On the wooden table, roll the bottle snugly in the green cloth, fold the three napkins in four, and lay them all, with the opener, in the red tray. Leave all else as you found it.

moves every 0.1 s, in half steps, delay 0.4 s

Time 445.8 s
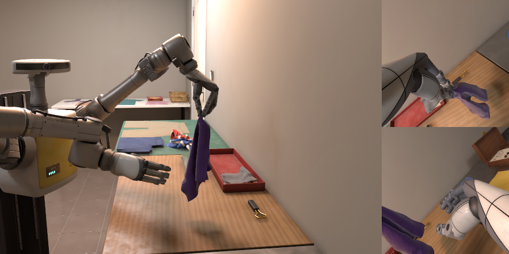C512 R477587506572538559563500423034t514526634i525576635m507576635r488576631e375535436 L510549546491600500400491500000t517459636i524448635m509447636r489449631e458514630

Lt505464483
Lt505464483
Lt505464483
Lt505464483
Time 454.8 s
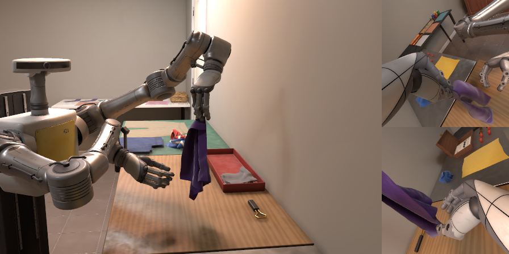C512 R480598531592530527521521404034t514526634i525576635m507576635r488576631e423579459 L507548525500600500539500592000t517459636i524448635m509447637r489449631e467532607

R498498500 Lt505464483
Lt505464483
Lt505464483
R498498500 L496498501t505464483
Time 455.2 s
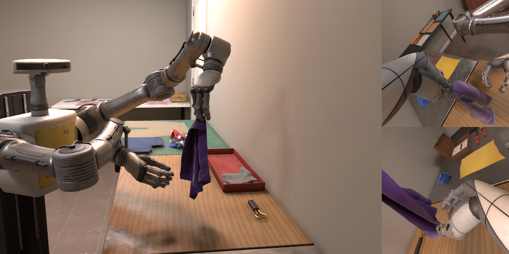C512 R480598531593530524518521404034t514526634i525576635m507576635r488576631e426570463 L507549525501600500539500592000t517459636i524448635m509447637r489449631e466532606

L494498500t505464483
Lt505464483
Lt505464483
Lt505464483
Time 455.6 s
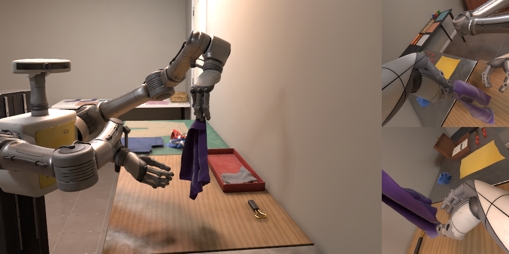C512 R480598531593530524518520404034t514526634i525576635m507576635r488576631e426570463 L507549525501600500539500592000t517459636i524448635m509447637r489449631e466532606

Lt505464483
Lt505464483
Lt505464483
Lt505464483
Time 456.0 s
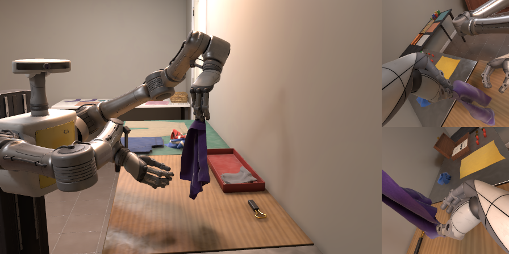C512 R480598531592530524518520404034t514526634i525576635m507576635r488576631e425570463 L506549525501600500539500592000t517459636i524448635m509447637r489449631e466532607

Lt505464483
Lt505464483
Lt505464483
Lt505464483
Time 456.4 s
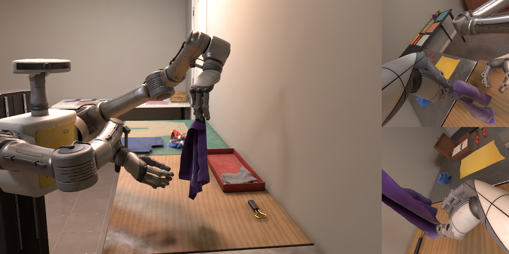C512 R480598531592530524518520404034t514526634i525576635m507576635r488576631e425570463 L506549525501600500539500592000t517459636i524448635m509447637r489449631e466532607

R500500502 Lt505464483
R503502503501500496500e500496500 Lt505464483
R510504502502500490500e500490500 Lt505464483
R516504502503500488500e502496507 L497498503t505464483
R520506503503500486500e503498505 Lt505464483
R519506505504502484500e507498512 Lt505464483
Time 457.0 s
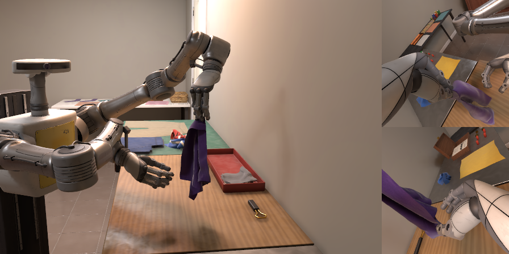C512 R480598531592530524518520404034t514526634i525576635m507576635r488576631e425570463 L506549525501600500539500592000t517459636i524448635m509447637r489449631e466532607

R519506505504502484500e506498508 Lt505464483
R520508503503500486500e506492510 Lt505464483
R520508503503500486500e508482516 Lt505464483
R519508507504500484500e512464526 Lt505464483
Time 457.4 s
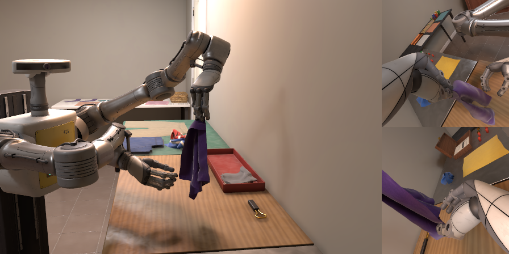C512 R484599531595521524520521404034t514526634i525576635m507576635r488576631e426568464 L506548525501600500539500592000t517459636i524448635m509447637r489449631e466532607

R519506505501500486500e514452536 Lt505464483
R514502501500502490500e512458534 Lt505464483
R508502502501502494500e508470525 Lt505464483
R504500501 Lt505464483
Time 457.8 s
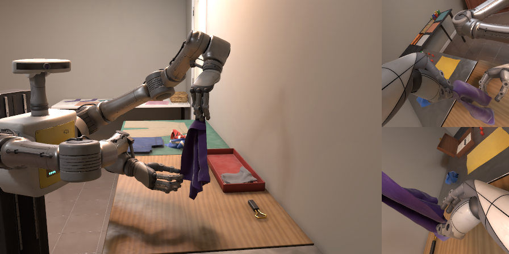C512 R489600532597509524522521405034t514526634i525576635m507576635r488576631e428566467 L506549525501600500539500592000t517459636i524448635m509447637r489449631e466532607

R500498500500500500500 Lt505464483
Lt505464483
Lt505464483
Lt505464483
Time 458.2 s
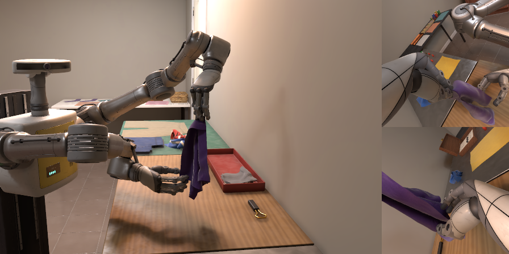C512 R492601533597500524523520405034t514526634i525576635m507576635r488576631e431557475 L506548525501600500539500592000t517459636i524448635m509447637r489449631e466532607

Lt505464483
Lt505464483
Rt500501500r500499500 Lt505464483
Rt501504500i500496500m500496500r500496500 Lt505464483
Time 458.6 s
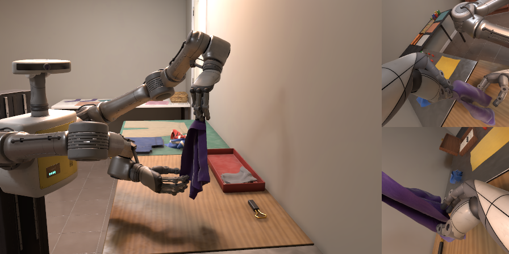C512 R493601532597500524523520405034t514526634i525576635m507576635r488576631e431556475 L506548525501600500539500592000t517459636i524448635m509447637r489449631e466532606

Rt501505500i500495500r500495500 Lt505464483
Ri500495500m500496500r500495500 Lt505464483
Rt501503500i500495500m500495500r500495500 Lt505464483
Rt500503500i500495500r500495500 Lt505464483
Rt500503500i500495500m500495500r500495500 Lt505464483
Rt500503500i500495500m500495500r500495500 Lt505464483
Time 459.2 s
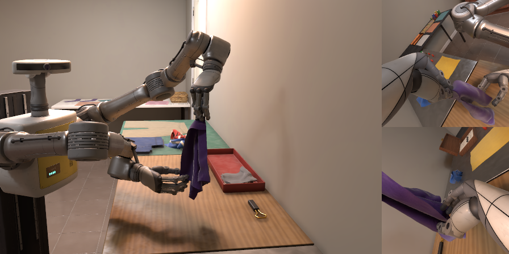C512 R493601532597500524523520405026t515530634i525572635m507572635r488572631e431556475 L506549525501600500539500592000t517459636i524448635m509447637r489449631e466532606

Rt501503500i500495500m500495500r500495500 Lt505464483
Rt501504500i500495500m500495500r500495500 Lt505464483
Ri500495500m500495500r500495500 Lt505464483
Rt501504500i500494500m500495500r500495500 Lt505464483
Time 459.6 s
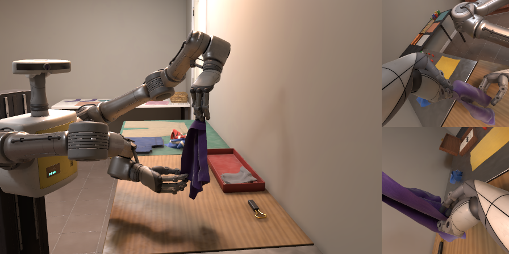C512 R493601532597500524523520405017t516533634i525566635m507566635r488566631e431556475 L506549525501600500539500592000t517459636i524448635m509447637r489449631e466532606

Rt501504500i500494500m500495500r500495500 Lt505464483
Rm500496500r500497500 Lt505464483
Rt501504500i500496499m500495500r500496500 Lt505464483
Ri500496499m500495500r500496500 Lt505464483
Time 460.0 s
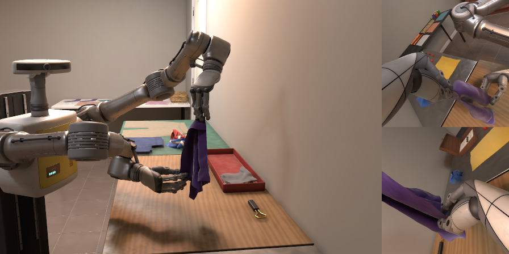C512 R493601532597500524523520405006t516537634i525559636m507560635r488559631e431556475 L506549525501600500539500592000t517459636i524448635m509447637r489449631e466532606

Rt501504500 Lt505464483
Rt501505500 Lt505464483
Rt501507500i499497499 Lt505464483
Rt501511496i498493497m499495497 Lt505464483
